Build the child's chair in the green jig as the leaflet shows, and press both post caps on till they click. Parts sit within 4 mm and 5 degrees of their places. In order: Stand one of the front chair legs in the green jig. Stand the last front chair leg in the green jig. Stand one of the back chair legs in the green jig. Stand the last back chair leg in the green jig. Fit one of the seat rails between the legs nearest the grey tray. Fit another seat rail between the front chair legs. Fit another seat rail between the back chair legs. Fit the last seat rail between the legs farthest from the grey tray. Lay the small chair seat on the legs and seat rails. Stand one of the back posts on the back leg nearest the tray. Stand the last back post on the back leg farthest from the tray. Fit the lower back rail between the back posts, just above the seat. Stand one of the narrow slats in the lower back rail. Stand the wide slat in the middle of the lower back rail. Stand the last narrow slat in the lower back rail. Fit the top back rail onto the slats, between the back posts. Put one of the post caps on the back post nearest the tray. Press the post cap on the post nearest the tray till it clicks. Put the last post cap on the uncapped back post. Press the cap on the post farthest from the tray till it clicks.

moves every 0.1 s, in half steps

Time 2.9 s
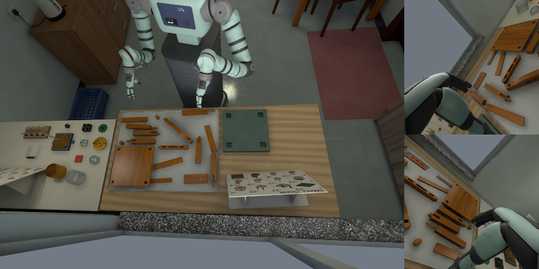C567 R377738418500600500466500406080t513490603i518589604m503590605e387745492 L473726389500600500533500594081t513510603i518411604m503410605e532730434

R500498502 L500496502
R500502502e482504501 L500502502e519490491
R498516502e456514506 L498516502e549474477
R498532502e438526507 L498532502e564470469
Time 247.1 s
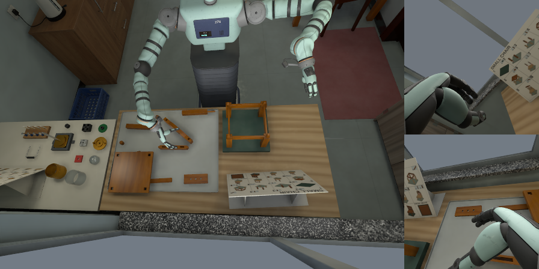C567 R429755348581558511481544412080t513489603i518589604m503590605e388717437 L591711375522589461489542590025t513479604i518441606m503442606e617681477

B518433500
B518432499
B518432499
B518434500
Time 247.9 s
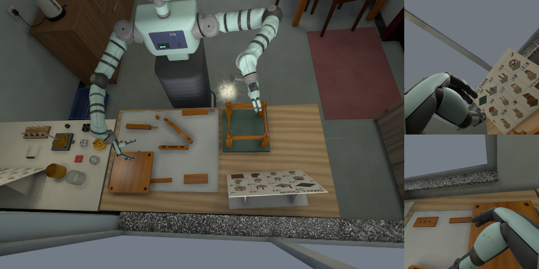C567 R370755335581558511481544412080t513489603i518589604m503590605e330717425 L532711361522589461489542590025t513479604i518441606m503442606e559681464

B513450499
B512455500
B511461500
B509467500
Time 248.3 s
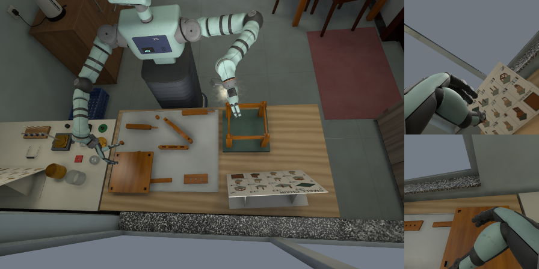C567 R349755330581558511481544412080t513489603i518589604m503590605e309717420 L511710357523589461489542590025t513479604i518441606m503442606e538681459

B507473500
B505480500
B503488500
hold
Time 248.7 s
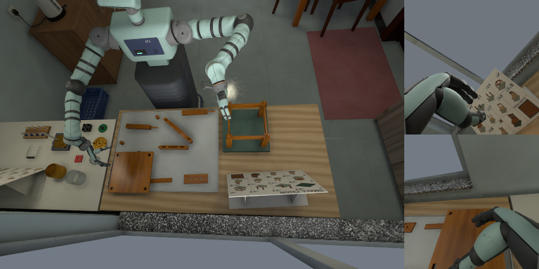C567 R340755328581558511481544412080t513489603i518589604m503590605e299717419 L501711355523589461489542590025t513479604i518441606m503442606e529681458

hold
hold
hold
hold
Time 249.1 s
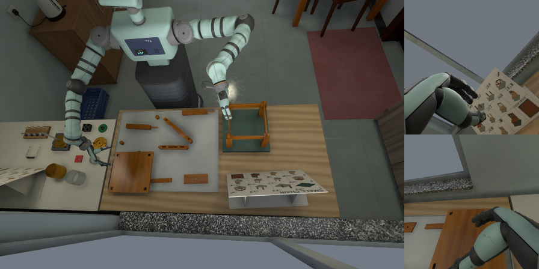C567 R341755329581558511480544412080t513489603i518589604m503590605e299717418 L503711355522589461489542590025t513479604i518441606m503442606e529681457

hold
hold
hold
hold
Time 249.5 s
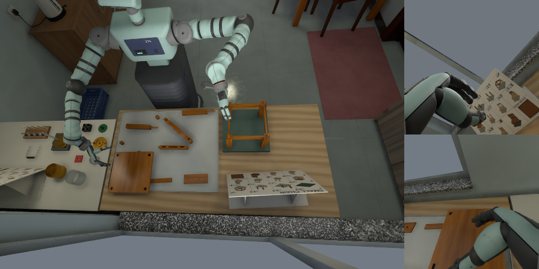C567 R340755328581558511481544412080t513489603i518589604m503590605e299717418 L502711355522589461489542590025t513479604i518441606m503442606e529681457

hold
hold
R498500502 L498500502
R498512502e505524497 L498510500e501520494
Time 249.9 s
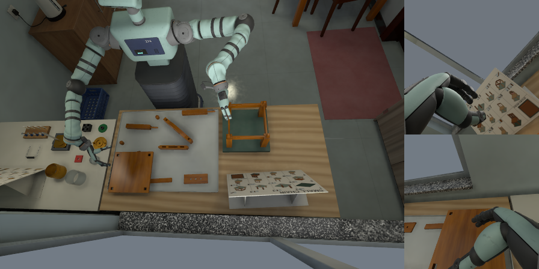C567 R340755328581558511481544412080t513489603i518589604m503590605e300717418 L502711355522589461489542590025t513479604i518441606m503442606e529681457

R498530502e503550497 L498528500e500536492
R500544502502500500500e501564496 L498542500e500544492
R500550500e501568496 L500548500502500500500e501544494
R500544500e497564497 L500544500e499536496
